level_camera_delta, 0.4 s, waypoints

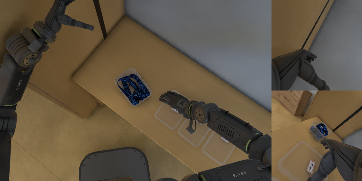R 167 995 174, -2 100 -1, -80 -1 60, 81, tips 11 -31 90, 18 111 90, 4 110 91, -10 107 91, -27 100 76. L -124 528 358, 98 13 13, 6 43 -90, 81, tips 13 10 103, 18 -89 104, 3 -89 105, -11 -90 102, -24 -88 86. Camera 1033, 0 97 25, 100 0 0

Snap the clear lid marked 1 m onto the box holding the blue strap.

R501510500t502504503i500495503m500498501r500500501l502502497 L500500500500500500500
